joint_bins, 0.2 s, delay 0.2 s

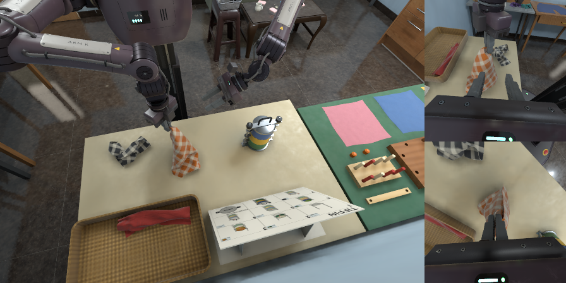R joints 96 19 -108 111 -71 -2 -41, 385 -22 224, 3 3 -100, -67 74 0, 3. L joints 100 85 -129 126 -26 31 45, 352 137 281, 3 -87 -50, -100 -4 0, 40. Torso joints 846. Base. Camera 838 35 844, -49 13 -86, 24 97 1

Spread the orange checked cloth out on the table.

146 133 126 136 130 141 131 0 115 129 143 128 126 128 127 93 127 128 128 128
